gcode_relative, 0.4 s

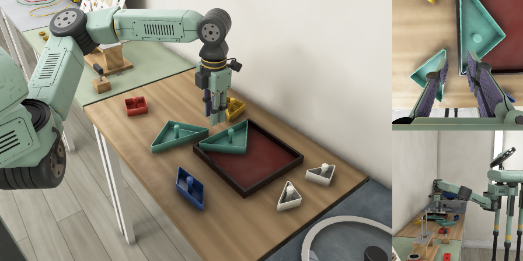R 673 -112 103, 0 0 -100, -28 -96 0, 32. Base. Camera 79 -567 635, 59 52 -62, 65 -76 -1

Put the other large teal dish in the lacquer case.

G91 G1 X-40.7 Y69.4 Z-6.3
